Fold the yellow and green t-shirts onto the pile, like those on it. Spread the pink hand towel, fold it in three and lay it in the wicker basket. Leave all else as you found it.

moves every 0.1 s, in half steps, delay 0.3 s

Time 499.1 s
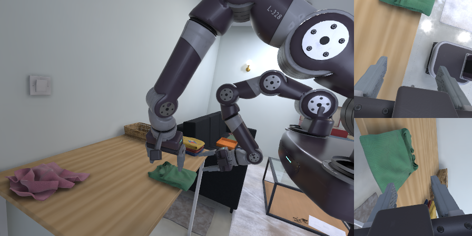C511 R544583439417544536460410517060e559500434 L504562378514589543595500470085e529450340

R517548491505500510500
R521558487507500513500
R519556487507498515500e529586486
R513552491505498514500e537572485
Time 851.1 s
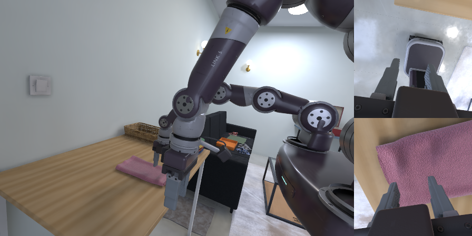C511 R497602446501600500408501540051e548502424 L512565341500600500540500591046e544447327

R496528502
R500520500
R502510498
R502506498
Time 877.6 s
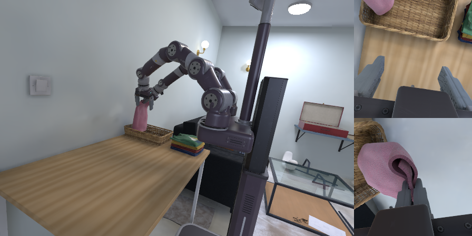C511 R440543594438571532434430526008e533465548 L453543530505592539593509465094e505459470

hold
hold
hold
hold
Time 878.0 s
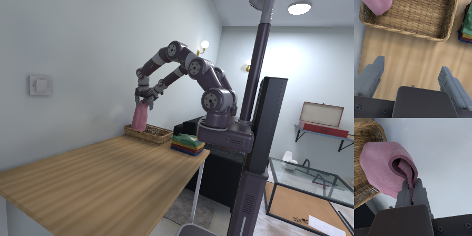C511 R439543594438571532434430526008e533465548 L453543530505592539593509465094e505459470

hold
hold
hold
hold
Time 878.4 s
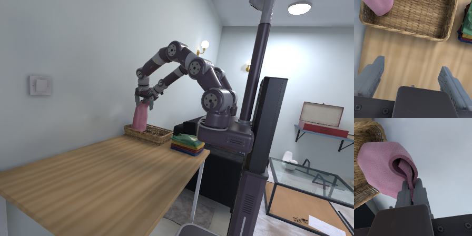C511 R439543594438571532434430526008e533465548 L453543530505592539593509465094e505459470

hold
R503504510500498504500
R495506514502498506500
R491506515503498508500
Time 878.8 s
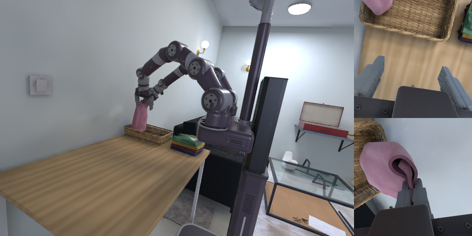C511 R439543594438571532434430526008e533465548 L453543530505592539593509465094e505459470

R491504517503498510500
R493506518501498510500
R495506520503498510500
R497510518503498510500
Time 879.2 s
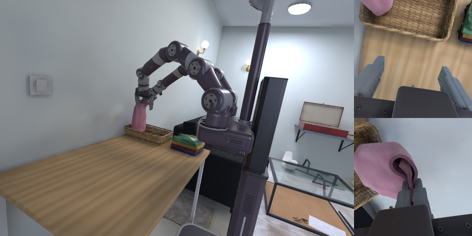C511 R435544595435568533437427525008e531469549 L453543530505592539593509465094e505459470

R495514516503498512500
R497522514503498512500
R501528510503498510500
R510530507
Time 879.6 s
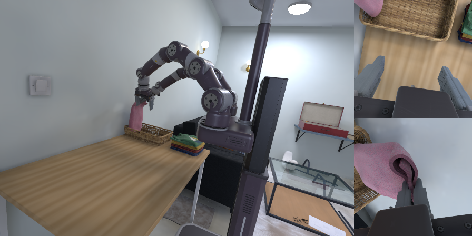C511 R430545597431563534441423523008e530476549 L453543530505592539593509465094e505459470

R518526507
R522524508
R526530504
R530528500
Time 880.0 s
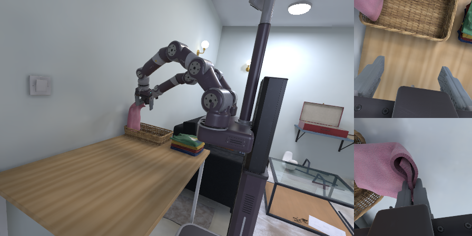C511 R427550597428560535444420522008e530485549 L453543530505592539593509465094e505459470

R538526499498500498500
R544524497496500496500
R551532494496500494500
R553538494496498494500
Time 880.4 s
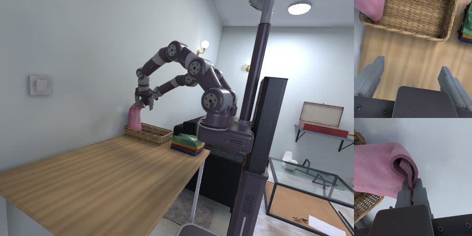C511 R427551597427559535445419521008e531487548 L453543530505592539593509465094e505459470

R551540492494498494500
R553546492495500492500
R551542494495500490500
R555548492495500490500
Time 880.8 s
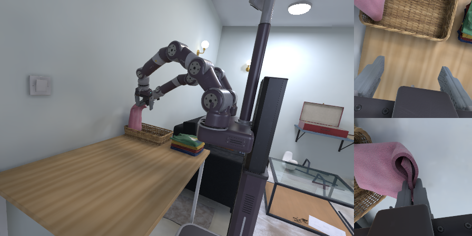C511 R432552595429562534443421522008e534486547 L453543530505592539593509465094e505459470

R559556490493500487500
R559554492493498487500
R561558490493498487500
R561556492493500487500
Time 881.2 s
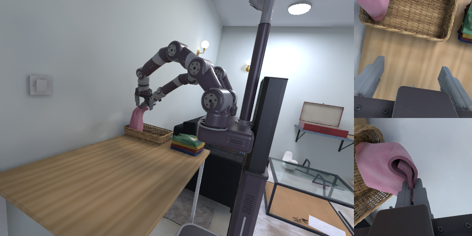C511 R436555593432565534439424524008e534482546 L453543530505592539593509465094e505459470

R559554490493500487500
R559556490493500487500
R559556492493498489500
R557556492493498489500
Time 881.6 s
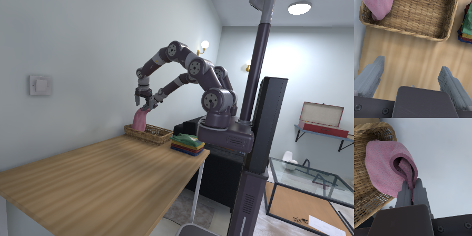C511 R441559591436570532435428526008e535481546 L453543530505592539593509465094e505459470

R557554494493500489500
R557556490493500487500 L506500502
R559558490493500487500
R561558490493500487500
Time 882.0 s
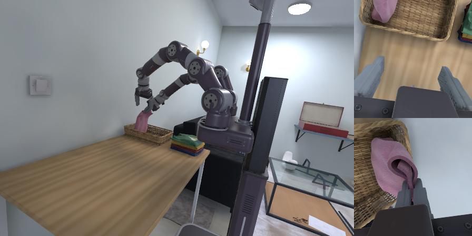C511 R445564589439573530432432527008e536481546 L453543530505592539593509465094e505459470

R561556490493500487500
R555552494
R548544497
R544540499494498494500
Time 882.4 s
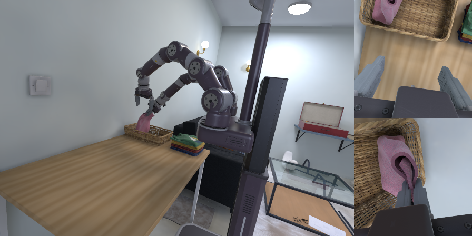C511 R450568587443577529429436529008e536480546 L453543530505592539593509465094e505459471

hold
R540534501
hold
hold
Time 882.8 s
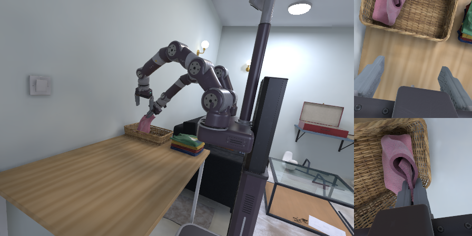C511 R452571586444578527427438530008e537481546 L453543530505592539593509465094e505459471

hold
hold
R523510512500500500500
hold
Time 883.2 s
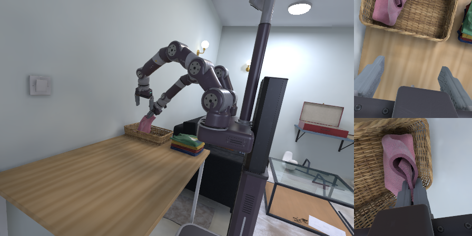C511 R452571586444578527427438530008e537481546 L453543530505592539593509465094e505459471

hold
hold
hold
hold
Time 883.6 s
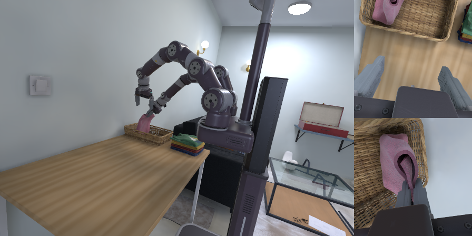C511 R451569587443577529429436529008e537480546 L453543530505592539593509465094e505459471

hold
hold
R534528502
hold
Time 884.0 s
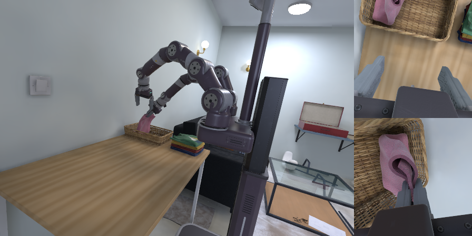C511 R451569587443577529429436529008e537480546 L453543530505592539593509465094e505459471

hold
hold
hold
hold
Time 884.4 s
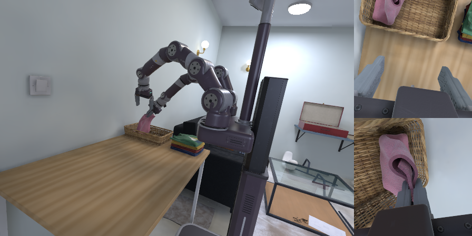C511 R451569587443577529429436529008e536480546 L453543530505592539593509465094e505459471

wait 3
R536524505494498494500
R538526505493498489500
R544534501491500485500
R540530497493500485500
R532524498493498487500
R532526496491498487500
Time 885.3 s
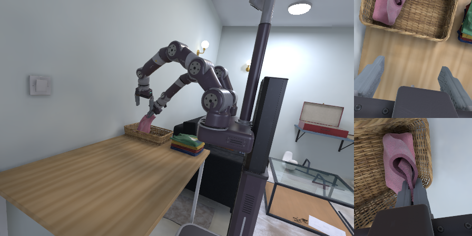C511 R454573586448581526425442531008e534479547 L453543530505592539593509465094e505459471

R532524496491498489500
R532522494491498489500
R531526492491498489500
R531528492493500489500
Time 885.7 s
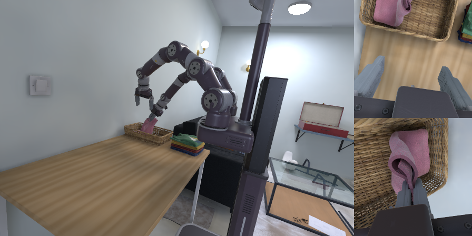C511 R458577584455587523420450533008e532477549 L453543530505592539593509465094e505459471

R533530492493500489500
R531528492493498489500
R531528490493498489500
R531528490495500490500
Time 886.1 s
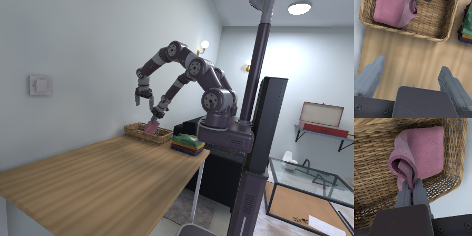C511 R464583582462591519416458535008e531478550 L453543530505592539593509465094e505459471

R531528490495500492500
R529528492493500491500
R527528492493498491500
R525526492495498492500
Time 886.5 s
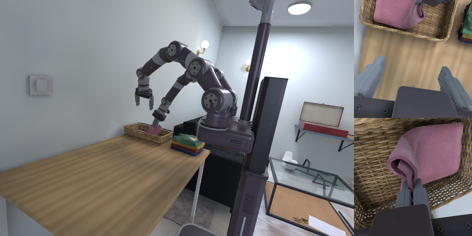C511 R469588580469594516414465536008e531480550 L453543530505592539593509465094e505459471

R525524492495500492500
R525524492494500494500
R525524492494500494500
R525526492495500492500
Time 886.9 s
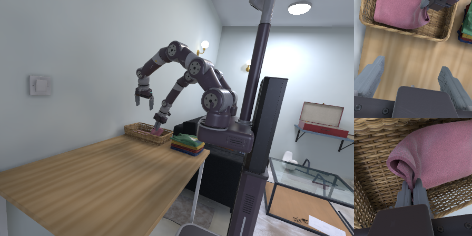C511 R473594578475596512412472537008e530483551 L453543531505592539593509465094e505459471

R523526494495500492500
R523524494494500494500
R516514495496498496500
hold
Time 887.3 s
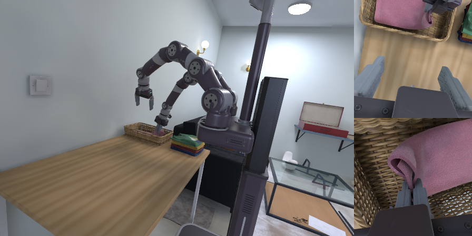C511 R477599576480597510410478538008e529486552 L453543530505592539593509465094e505459471

hold
hold
hold
hold
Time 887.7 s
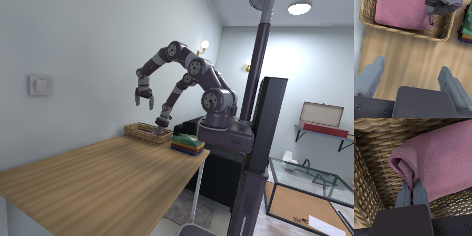C511 R479600576481598509410480538008e529487552 L453543531505592539593509465094e505459471

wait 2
R510506497500500500500
R516512495500500502500
R520516495500500502500
R520514497500500502500
R518514497500500502500
R516512497500500502500
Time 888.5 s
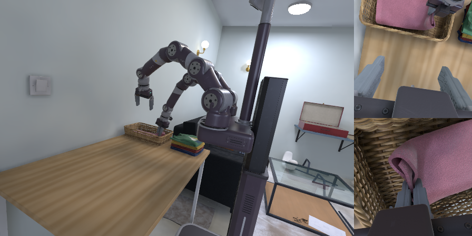C511 R481602575481598509410479538008e529487552 L453543530505592539593509465094e505459471

R516512497
R516510497500500502500
hold
R508504501
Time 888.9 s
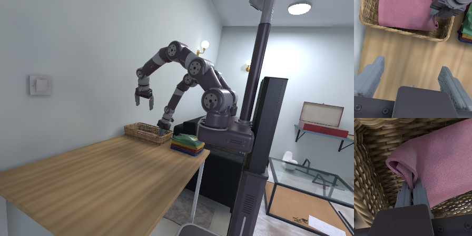C511 R483605574479597511410477538008e530488551 L453543530505592539593509465094e505459471

hold
hold
hold
hold
R506504500
